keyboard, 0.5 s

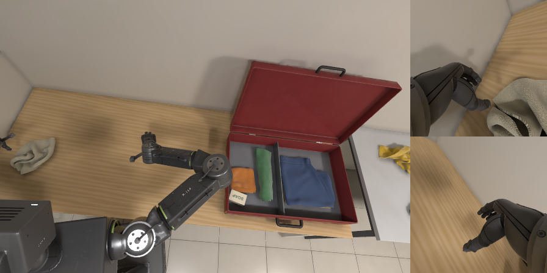R -167 977 428, -3 99 10, -29 -11 95, 70, tips 13 -2 105, 18 81 105, 3 81 105, -11 81 102, -23 82 89. L -869 1084 437, 0 100 0, 81 0 -59, 44, tips 13 -11 104, 18 -68 105, 4 -68 106, -11 -68 102, -23 -70 92. Base. Camera 1965, 11 89 45, 99 -12 0

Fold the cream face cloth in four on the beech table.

R> x1 L> d2 f27 w13 q4 x13 thumb 0 -12 -1 index 0 8 0 middle 0 7 0 ring 0 6 0 little 0 6 0
